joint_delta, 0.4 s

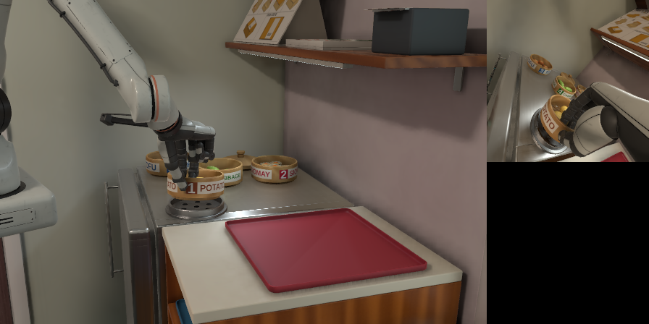R joints 53 14 127 45 70 -153, 453 -205 99, 21 13 -97, 79 56 25, 3, tips 21 52 176, 34 75 178, 10 76 177, -14 60 80, -31 60 72. Torso joints 536. Base. Camera -117 -1175 440, 59 77 -26, 79 -61 0

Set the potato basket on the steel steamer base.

R491508499503482506497t502523492i497489496m498489495r500500500l501500500 B500500500
